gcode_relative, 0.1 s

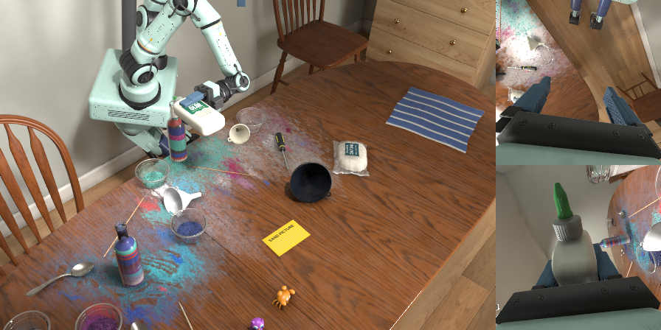R 130 -477 269, -68 -73 1, 4 -6 -100, 50. L 297 -25 428, 0 0 -100, 0 100 0, 94. Camera 273 -1636 1137, 3 73 -68, 100 -2 2

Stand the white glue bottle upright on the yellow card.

T1 G91 G1 X8.0 Y-1.1 Z-8.5 A4.1 B4.2 C3.3 S46.3
